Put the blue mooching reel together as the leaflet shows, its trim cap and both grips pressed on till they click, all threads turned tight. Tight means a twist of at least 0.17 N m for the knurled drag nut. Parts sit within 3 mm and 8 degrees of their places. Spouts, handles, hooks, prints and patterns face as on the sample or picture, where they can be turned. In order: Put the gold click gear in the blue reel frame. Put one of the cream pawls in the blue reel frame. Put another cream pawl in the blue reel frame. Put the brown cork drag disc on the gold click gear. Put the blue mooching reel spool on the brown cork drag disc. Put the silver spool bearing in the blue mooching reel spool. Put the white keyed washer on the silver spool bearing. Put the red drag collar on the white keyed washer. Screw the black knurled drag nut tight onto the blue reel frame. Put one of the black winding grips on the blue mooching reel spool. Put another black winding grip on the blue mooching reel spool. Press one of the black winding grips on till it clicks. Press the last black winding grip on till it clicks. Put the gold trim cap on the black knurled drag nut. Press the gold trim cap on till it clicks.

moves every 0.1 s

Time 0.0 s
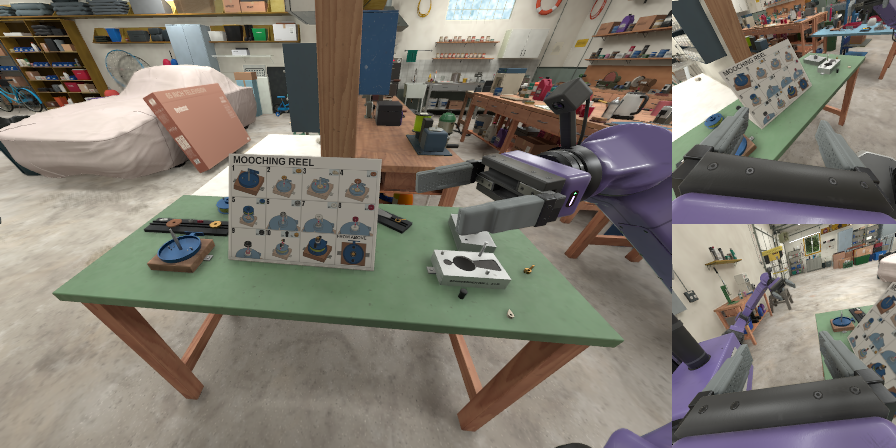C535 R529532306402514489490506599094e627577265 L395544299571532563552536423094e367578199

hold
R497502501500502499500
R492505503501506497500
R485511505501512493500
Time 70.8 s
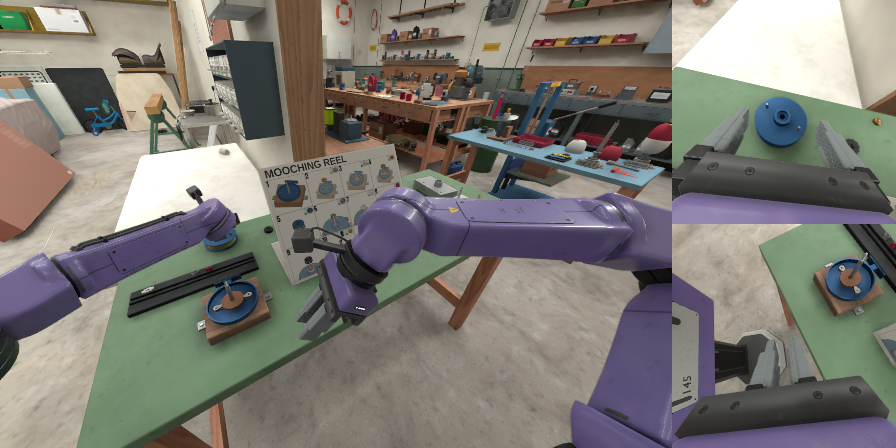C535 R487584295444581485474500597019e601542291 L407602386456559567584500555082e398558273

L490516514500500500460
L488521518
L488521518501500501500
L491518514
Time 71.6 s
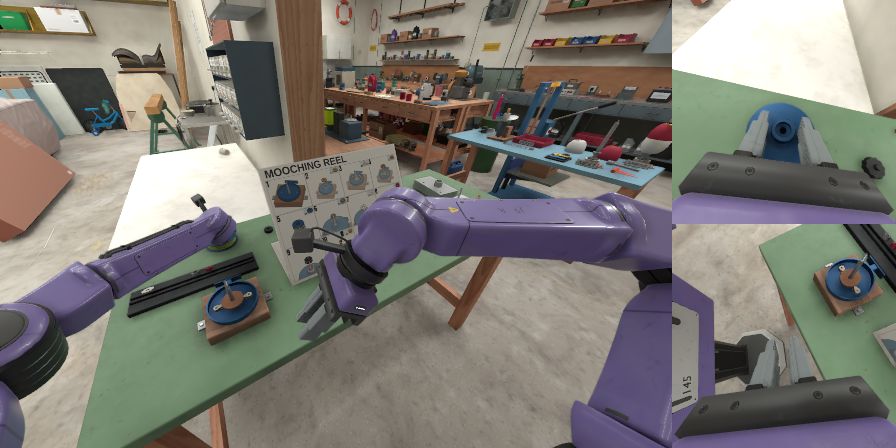C535 R487584295444581485474500597019e601542291 L401612395456559568584500555042e403567278

hold
hold
L500500500500500500483
hold
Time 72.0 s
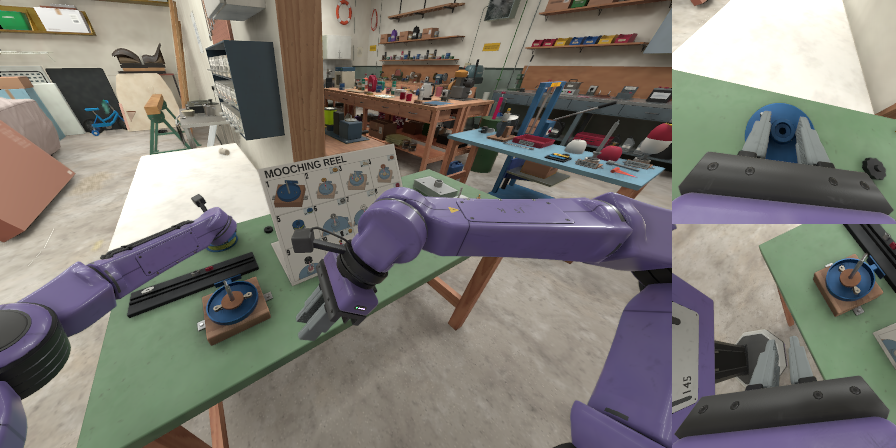C535 R487584295444581485474500597019e601542291 L401612395456559568584500555037e403567278

hold
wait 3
L500494499
L500486498500501500500
L501475493500504500500
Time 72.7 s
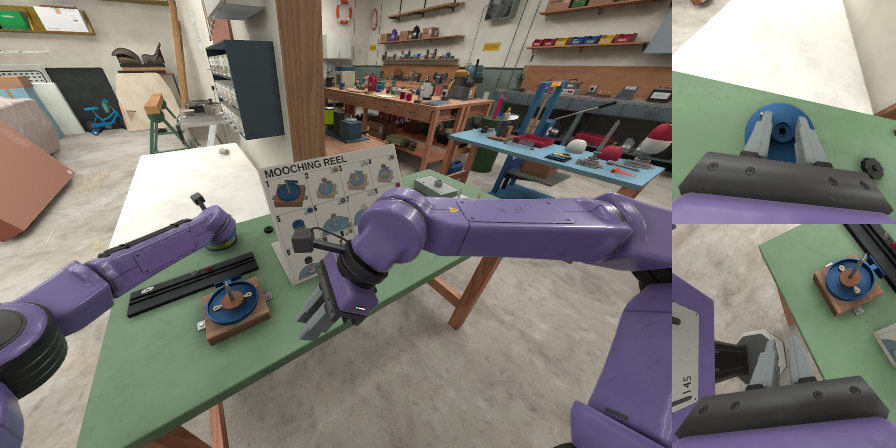C535 R487584295444581485474501597019e601542290 L402610394456559568584500554034e403566277

L503468484500508500500
L505465470500515500500
L508466457500521500500
L510469447500525500500
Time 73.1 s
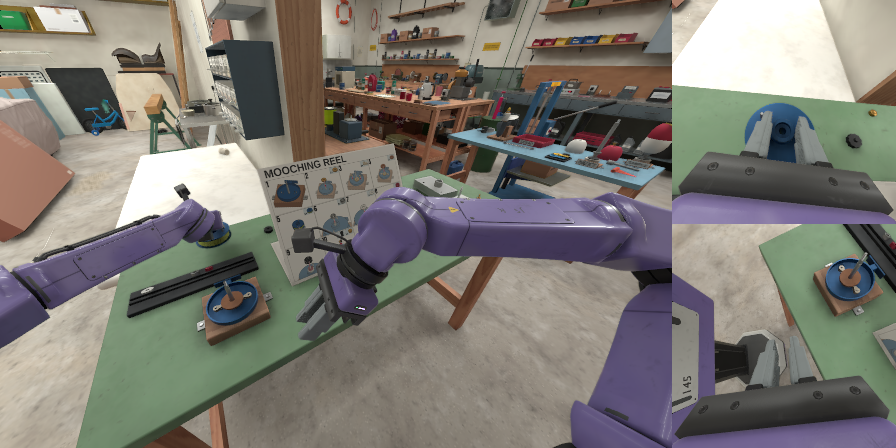C535 R487584295443581485474501597019e601542291 L403598384469559575593500538034e391559267

L511472442500528500500
L512475440500529500500
L512476440500529500500
L513477440500529499500
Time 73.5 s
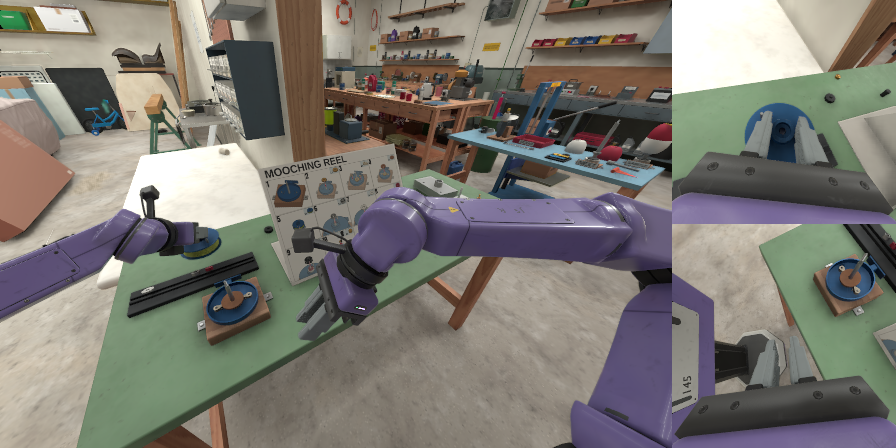C535 R487584295443581485474501597019e601542291 L407590363496559580600500505034e375558246

L513478439500529499500
L513478438501530500500
L512478438501529500500
L511481443501527500500
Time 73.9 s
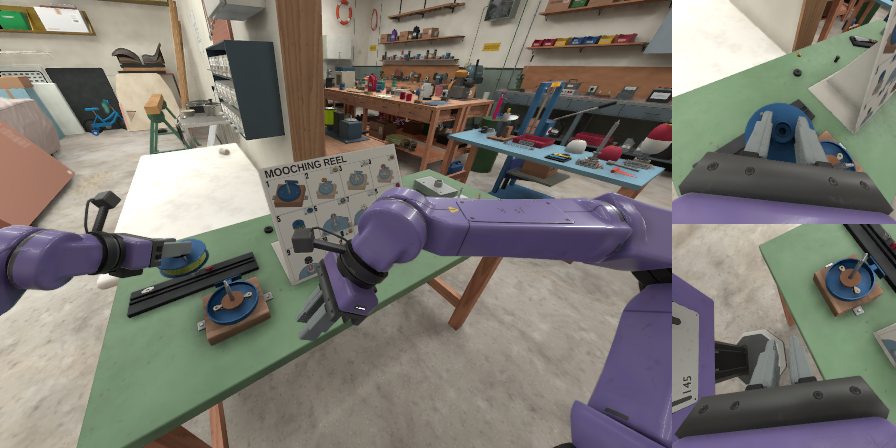C535 R487584295443581485474501597019e601542291 L411584344521559578597500474034e367564225

L510484450500524500500
L508490461500519500500
L506496471500514500500
L504500483
